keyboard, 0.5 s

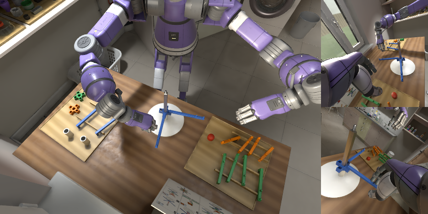R -70 737 341, 5 100 5, 98 -4 -17, 24, tips 15 27 124, 24 67 125, 7 66 125, -10 40 66. L 311 599 330, -18 96 19, 94 11 34, 45, tips 15 -17 124, 21 -77 125, 4 -77 125, -12 -78 122. Base. Camera 918, -1 86 51, 100 1 0

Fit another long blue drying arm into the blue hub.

R> a75 r16 s11 e37
